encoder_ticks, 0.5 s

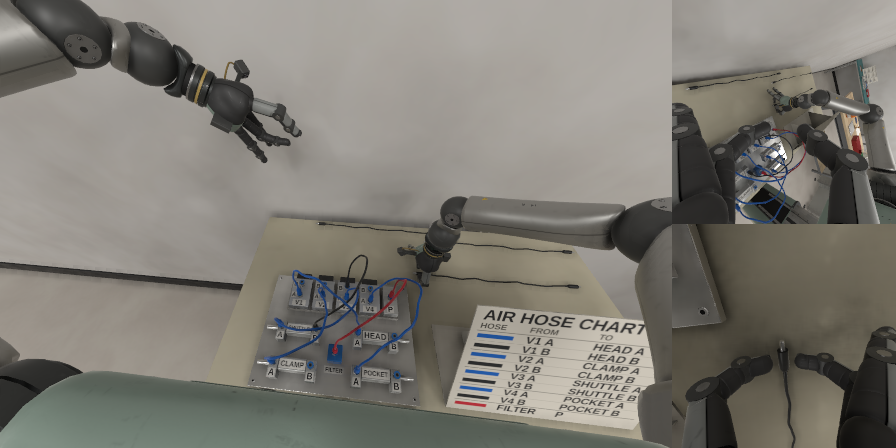R joints 87 37 -118 92 -58 -7 145, 534 -237 863, 5 -1 -100, 100 -2 5, 22, tips 0 -21 129, 23 98 133, 0 19 130, -23 102 130. L joints 135 61 -120 108 -35 40 -124, 562 153 1323, 22 -76 -61, -38 -64 67, 30, tips 0 24 145, 23 -100 131, 0 -23 147, -23 -101 130. Torso joints 834. Base. Head 6 49. Camera 133 8 1557, 65 7 -76, 10 -99 0
3034,2475,706,3097,1383,1972,3701,22,0,-21,129,23,98,133,0,19,130,-23,102,130,3579,2742,688,3271,1644,2499,639,30,0,24,145,23,-100,131,0,-23,147,-23,-101,130,834,0,0,2048,2114,2608

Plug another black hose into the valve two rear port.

3031,2466,688,3087,1403,1973,3700,11,0,-15,129,23,102,128,0,14,130,-23,103,129,3595,2737,667,3271,1657,2504,646,30,0,25,145,23,-104,128,0,-23,147,-23,-102,130,832,0,0,2048,2115,2606
